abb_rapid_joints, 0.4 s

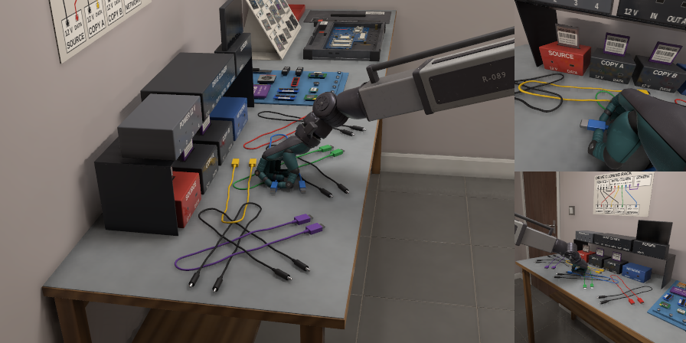R joints 8 68 117 44 -41 -25, 702 28 -3, -3 47 -88, 100 -1 -4, 1, tips 17 32 105, 19 59 105, 6 37 87, -8 31 78, -18 32 70. Torso joints 697. Base. Camera 150 1337 777, 37 -81 -46, -92 -39 -4
MoveAbsJ [8.3,67.7,117.4,43.6,-41.0,-24.6], vmax, fine, tool0;
g_MoveTo 0.7;
Set_thumb [17.4,32.2,104.8];
Set_index [18.6,59.1,104.7];
Set_middle [6.2,36.6,86.8];
Set_ring [-8.5,30.8,78.0];
Set_little [-17.8,32.0,70.2];
Set_torso [696.6];
Set_base [0.0,0.0,0.0];

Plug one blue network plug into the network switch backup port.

MoveAbsJ [8.5,67.5,118.8,44.3,-41.3,-24.8], vmax, fine, tool0;
g_MoveTo 0.0;
Set_thumb [20.3,54.2,91.5];
Set_index [23.4,40.2,90.0];
Set_middle [6.3,33.4,80.4];
Set_ring [-8.4,29.5,72.3];
Set_little [-15.6,31.1,64.3];
